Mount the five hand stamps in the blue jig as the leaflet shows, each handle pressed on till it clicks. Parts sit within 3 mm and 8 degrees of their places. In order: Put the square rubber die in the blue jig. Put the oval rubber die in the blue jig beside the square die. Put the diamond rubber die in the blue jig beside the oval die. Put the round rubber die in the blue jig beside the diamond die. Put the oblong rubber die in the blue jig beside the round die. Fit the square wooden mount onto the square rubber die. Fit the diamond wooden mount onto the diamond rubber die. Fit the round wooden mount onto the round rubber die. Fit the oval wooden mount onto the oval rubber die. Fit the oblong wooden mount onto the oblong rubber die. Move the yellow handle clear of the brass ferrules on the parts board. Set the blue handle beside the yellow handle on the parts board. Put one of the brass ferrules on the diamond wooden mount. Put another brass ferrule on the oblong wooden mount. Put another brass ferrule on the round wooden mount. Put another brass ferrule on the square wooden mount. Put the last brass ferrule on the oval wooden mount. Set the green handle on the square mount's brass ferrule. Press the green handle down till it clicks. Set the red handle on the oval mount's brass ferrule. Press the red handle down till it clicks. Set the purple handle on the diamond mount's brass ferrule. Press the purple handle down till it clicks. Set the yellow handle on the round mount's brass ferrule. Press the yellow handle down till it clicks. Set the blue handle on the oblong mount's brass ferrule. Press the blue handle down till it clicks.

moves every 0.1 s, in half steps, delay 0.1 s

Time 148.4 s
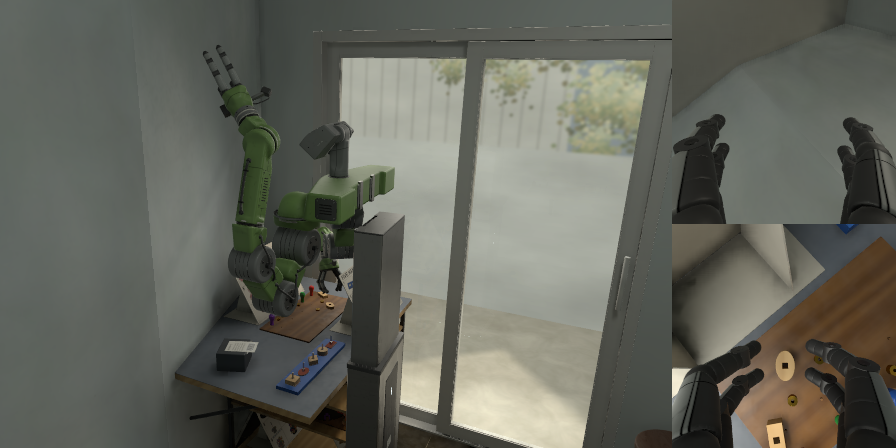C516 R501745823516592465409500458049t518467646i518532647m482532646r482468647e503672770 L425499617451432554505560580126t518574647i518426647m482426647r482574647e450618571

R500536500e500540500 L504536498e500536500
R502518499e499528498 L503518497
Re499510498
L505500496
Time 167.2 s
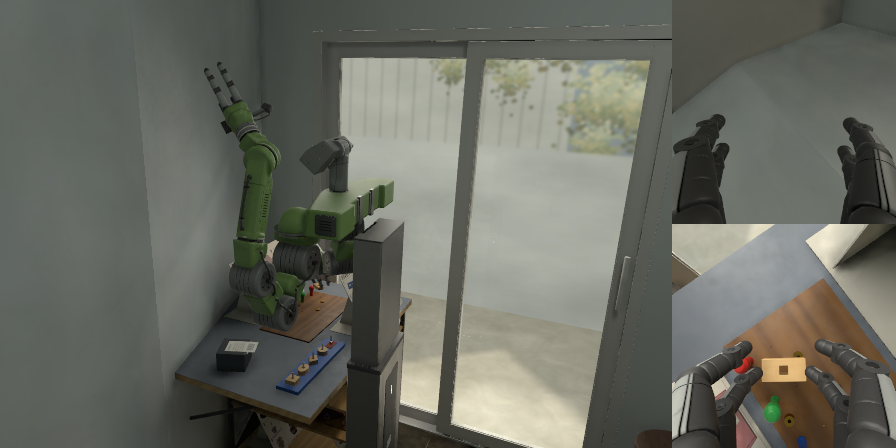C516 R485744843531593519550501413069t518457647i518542647m482533650r482466651e494687762 L425508617451432554505560580126t518574647i518426647m482426647r482574647e450627571

R473536378497498497500e513550404
R479552382498494496500
R484554388500492496500
R489548408500492496500
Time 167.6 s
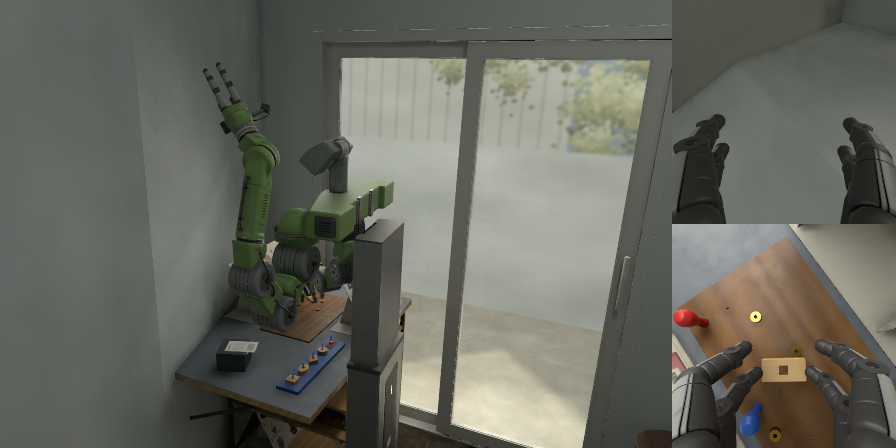C516 R479751818532593520552501415069t518457647i518542647m482533650r482466651e497697741 L424509617451432554505560580126t518574647i518426647m482426647r482574647e450627571

R491538432
R495522465
R500508489
hold
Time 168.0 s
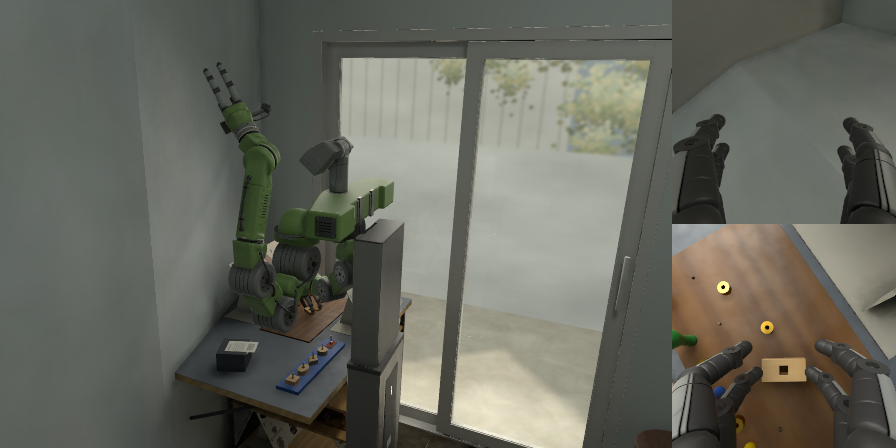C516 R478757806533592522554500416069t518457647i518542647m482533650r482466651e501702729 L425509617451432554505560580126t518574647i518426647m482426647r482574647e450627571

hold
hold
hold
R502512499
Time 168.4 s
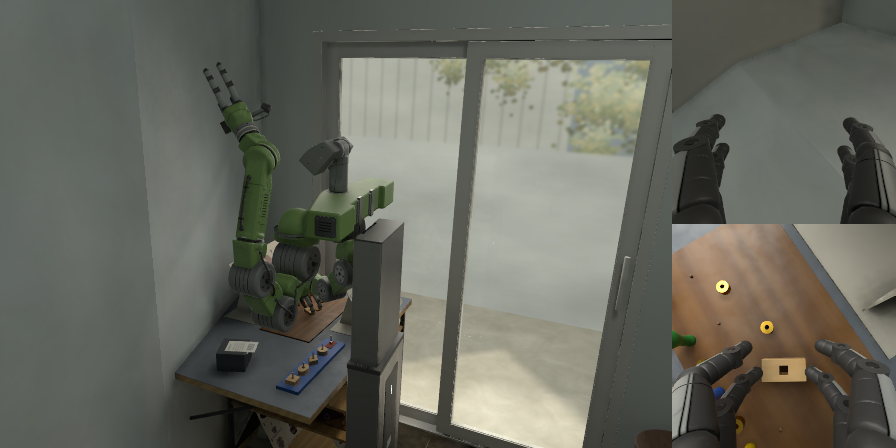C516 R478758806533592521554500416069t518457647i518542647m482533650r482466651e501702729 L424509617451432554505560580126t518574647i518426647m482426647r482574647e450627571

R502522499
R502518499
hold
hold
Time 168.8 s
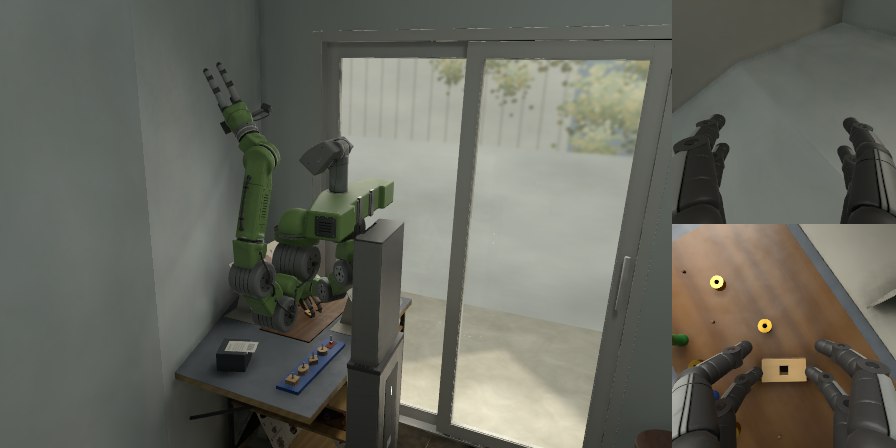C516 R478761806533592521554500416069t518457647i518542647m482533651r482466651e501702729 L424509617451432554505560580126t518574647i518426647m482426647r482574647e450627571

Rm500508500r500492500
Rm500514500r500486500
Rm500517499r500483499
Rm500508498r500492498
Rm500500498r500500498
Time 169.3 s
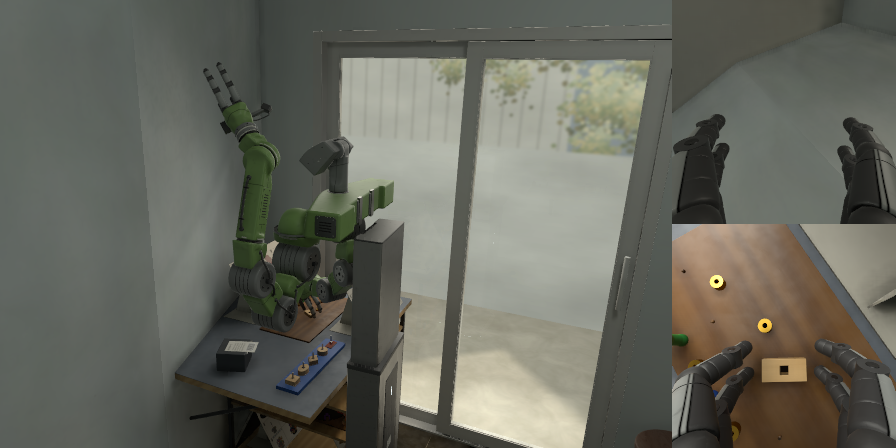C516 R478761806533592521554500416069t518457647i518542647m482547650r482452651e501702729 L424509617451432554505560580126t518574647i518426647m482426647r482574647e450627571

Rm500497498
Rm500497498r500503498
Rm500498498r500503498
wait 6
R503500501
hold
hold
hold
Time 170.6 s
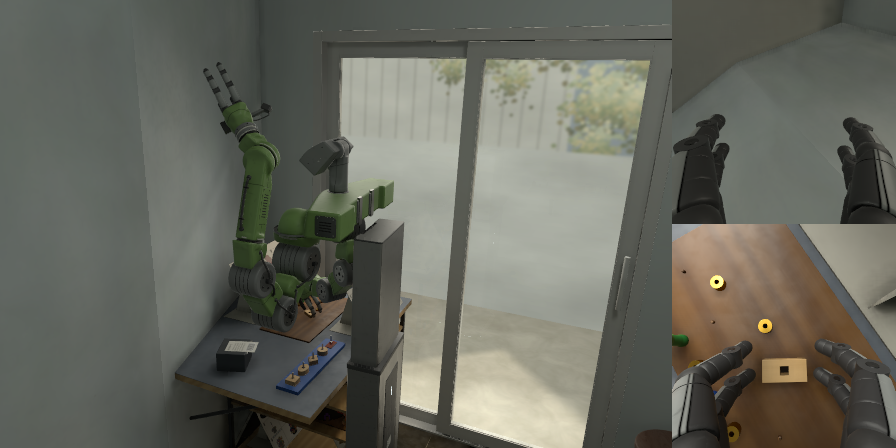C516 R478761806533592521554500416069t518457647i518542647m482543647r482457647e501702729 L424509617451432554505560580126t518574647i518426647m482426647r482574647e450627571

R501474506t500506500i500495500m500495500r500505500
R500448515501500497500t500510500m500490500r500510500
R498428538503502497500t500505500i500495500m500495500
R498422563504504494500t500505500i500495500m500495500r500505500
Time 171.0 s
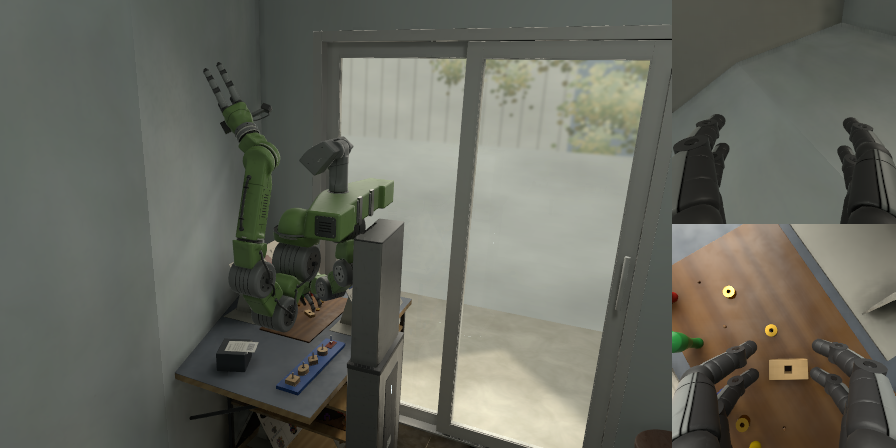C516 R478754808534592522554500416058t518464647i518539647m482537647r482463647e500701730 L424509617451432554505560580126t518574647i518426647m482426647r482574647e450627571

R495418577505506491500i500495500m500496500r500503500
R493418582505506491500r500505499
R494420579506506493500t500510498i500486497m500485497r500516496
R496422574506506493500t500502499i500497499m500497499r500503499
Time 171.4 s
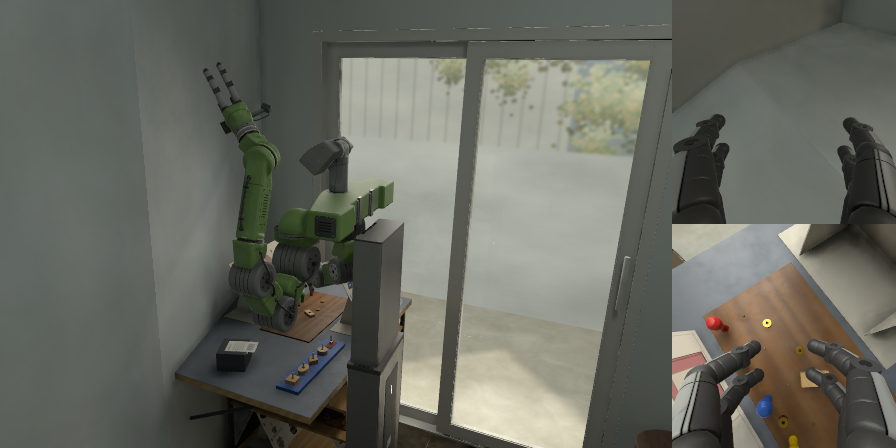C516 R476737825540589523551500414050t518468647i518534647m482533647r482469647e493693744 L424509617450432554505560580126t518574647i518426647m482426647r482574647e450627571

R498436558504504494500t500498500i500501500m500502500r500496500
R499454542503502497500
R501476522i500503501r500495501
R501490506502500499500
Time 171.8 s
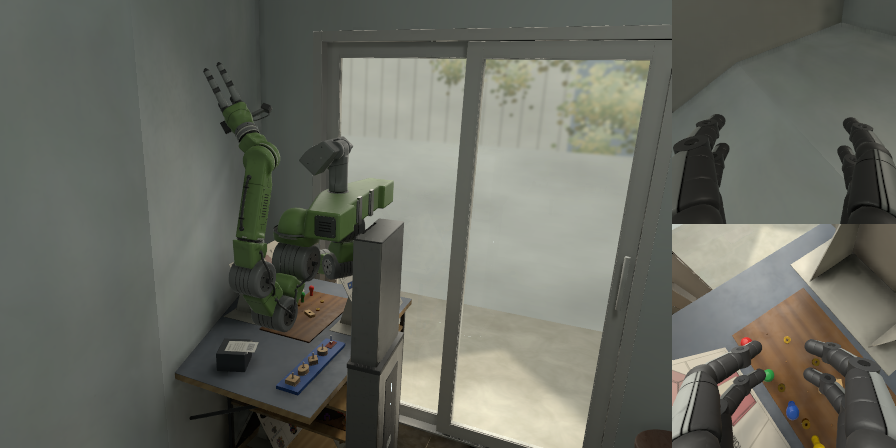C516 R476725836544587524548500412047t518468646i518531646m482531646r482469646e487684755 L424509617450432554505560580126t518574647i518426647m482426647r482574647e450627571

hold
hold
hold
hold
R502498499 B501502499
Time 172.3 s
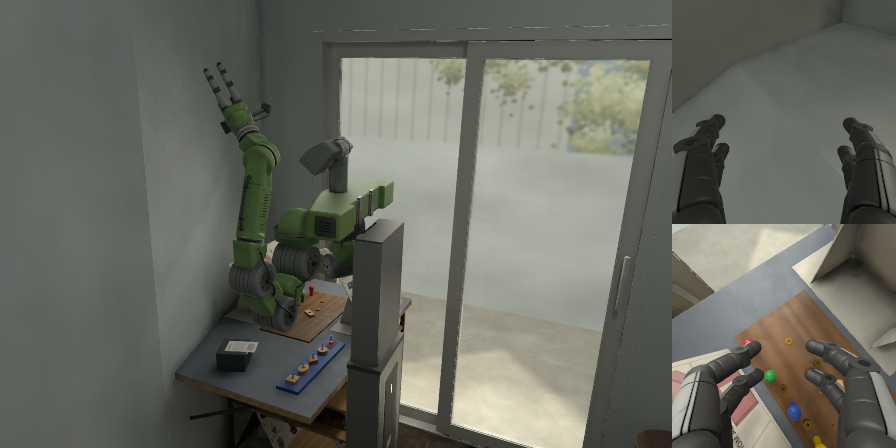C516 R476724837544587524548500412048t518468646i518532646m482532646r482468647e487683756 L424509617451432554505560580126t518574647i518426647m482426647r482574647e450627571

B502508497
B504517494
B505527491
B507535488
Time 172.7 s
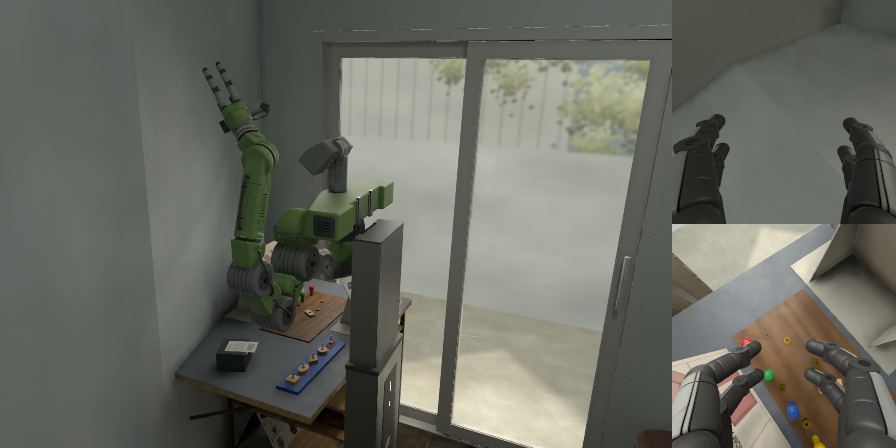C516 R476725835544587523547500412048t518468646i518532646m482532646r482468647e485683754 L423508617451432555506560580126t518574647i518426647m482426647r482574647e447627569

B508543485
B510549482
B511555480
B512559479
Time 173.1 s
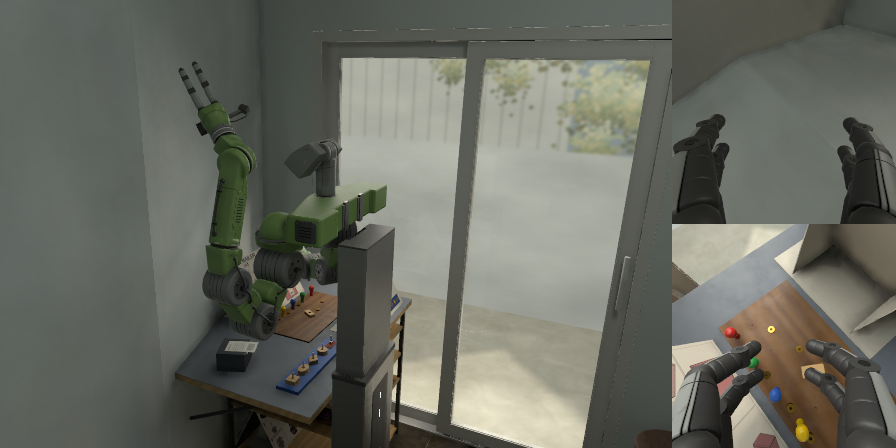C516 R473724821545587522544500410048t518468646i518532646m482532646r482468647e479683740 L410509604453432556509560580126t518574647i518426647m482426647r482574647e433627557

B512561478
B513562477
B513563477
B513562478
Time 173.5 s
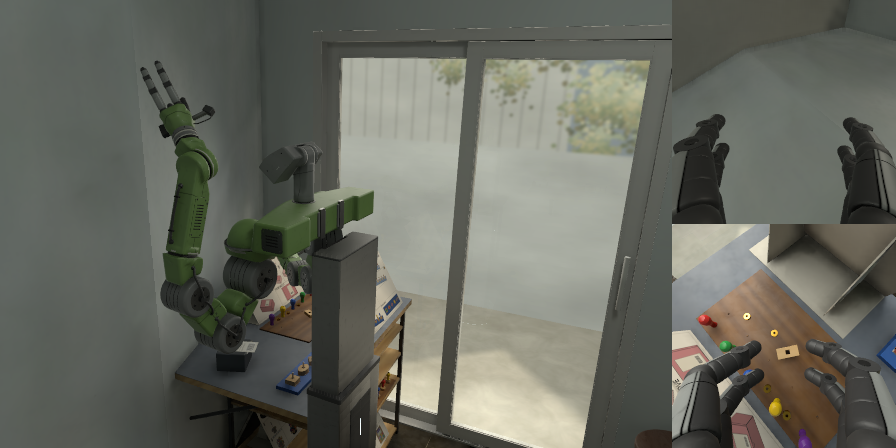C516 R469724801546587519538500407048t518468646i518532646m482532646r482468647e470683720 L392509590457432560514560579126t518574647i518426647m482426647r482574647e412627541

B512559479
B511555481
B509549482
B508542485
